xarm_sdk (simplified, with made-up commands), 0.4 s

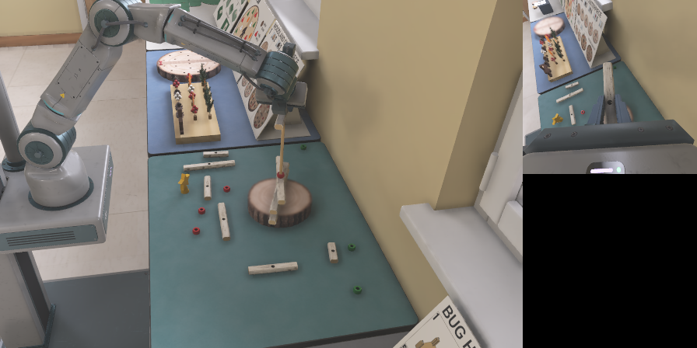R 641 -65 326, 25 66 -71, 93 -36 0, 18. Camera 384 -1112 910, 15 79 -59, 98 -18 2
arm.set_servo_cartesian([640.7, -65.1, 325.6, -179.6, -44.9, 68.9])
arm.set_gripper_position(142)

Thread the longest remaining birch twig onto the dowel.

arm.set_servo_cartesian([640.4, -64.8, 269.1, -179.6, -44.8, 68.9])
arm.set_gripper_position(81)
